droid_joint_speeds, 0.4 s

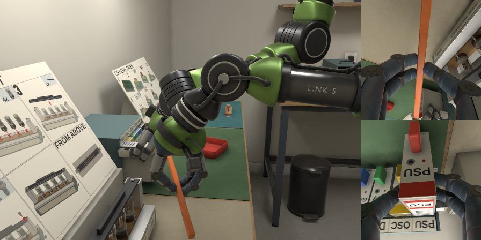R joints -31 16 65 -51 -85 -39, 603 -60 945, 54 -4 -84, 3 100 -2, 28, tips 0 -24 145, 12 21 145, -12 22 145. L joints -6 -12 108 -7 -54 -147, 469 162 981, 9 -24 -97, 94 34 0, 5, tips 0 11 145, 12 -11 146, -12 -11 146. Torso joints 833. Base. Camera 381 681 1286, 15 -94 -31, -99 -15 -2

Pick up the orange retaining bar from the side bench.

[0.00, 0.02, -0.03, 0.01, -0.02, 0.01, 0.72, 0.000, -0.098, 0.043, 0.000, 0.077, 0.029, 0.000, 0.084, 0.039, 0.00, 0.00, 0.00, 0.00, 0.00, 0.00, 1.00, 0.000, 0.000, 0.000, 0.000, 0.000, 0.000, 0.000, 0.000, 0.000, 0.000, 0.000, 0.000, 0.000]
